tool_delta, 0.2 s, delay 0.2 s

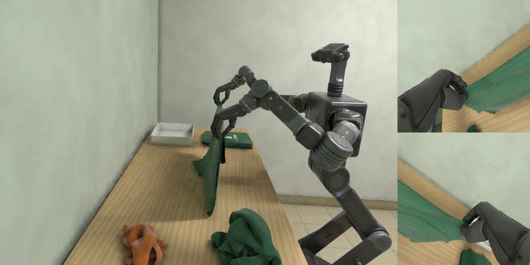R 139 334 1674, -15 99 0, -99 -15 5, 0, tips 15 46 121, 16 60 125, 4 59 126, -13 53 121, -28 55 109. L 102 334 1069, -14 99 1, 99 14 -6, 0, tips 18 -46 121, 24 -61 125, 3 -59 125, -13 -55 122, -27 -56 110. Base. Camera 678, 1 29 96, 100 -5 0

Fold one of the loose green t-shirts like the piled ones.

R500510428497500499501t505528484i503478491m500489495r500500500l501499500 L500495428503500499500t502473484i497521491m501510496r500500500l500500500 B500500500
